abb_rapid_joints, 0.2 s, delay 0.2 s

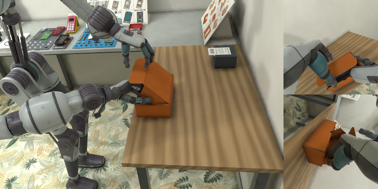R joints -2 34 -21 118 38 -14 -89, 557 -147 855, 95 -5 -31, 7 100 4, 0, tips 22 38 152, 29 54 152, 6 57 152. L joints 37 21 -56 128 -5 -95 54, 527 -54 962, 19 -2 -98, -98 9 -19, 72, tips 13 12 151, 29 -79 154, 6 -82 154. Torso joints 551. Base. Camera 718 -963 1531, -18 76 -62, 98 13 -11
T_ROB_R: MoveAbsJ [-1.9,34.3,-21.0,117.9,37.8,-14.4,-89.4], vmax, fine, tool0;
T_ROB_R: g_MoveTo 0.0;
T_ROB_R: Set_thumb [21.5,37.5,152.3];
T_ROB_R: Set_index [29.2,53.6,151.6];
T_ROB_R: Set_middle [6.3,57.3,151.6];
T_ROB_L: MoveAbsJ [37.1,21.0,-55.8,127.8,-4.7,-95.3,54.0], vmax, fine, tool0;
T_ROB_L: g_MoveTo 72.4;
T_ROB_L: Set_thumb [13.0,12.3,151.0];
T_ROB_L: Set_index [29.5,-78.5,154.1];
T_ROB_L: Set_middle [5.8,-82.4,154.4];
Set_torso [550.7];
Set_base [0.0,0.0,0.0];

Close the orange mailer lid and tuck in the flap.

T_ROB_R: MoveAbsJ [-1.8,34.5,-21.1,117.8,38.0,-14.5,-89.3], vmax, fine, tool0;
T_ROB_R: Set_thumb [24.5,58.5,146.3];
T_ROB_R: Set_index [27.7,35.1,141.1];
T_ROB_R: Set_middle [6.4,55.5,150.9];
T_ROB_L: MoveAbsJ [35.9,21.3,-56.4,126.7,-6.5,-93.2,54.7], vmax, fine, tool0;
T_ROB_L: g_MoveTo 72.5;
T_ROB_L: Set_thumb [13.1,12.1,151.3];
T_ROB_L: Set_index [29.5,-78.5,154.0];
T_ROB_L: Set_middle [5.9,-82.6,154.4];
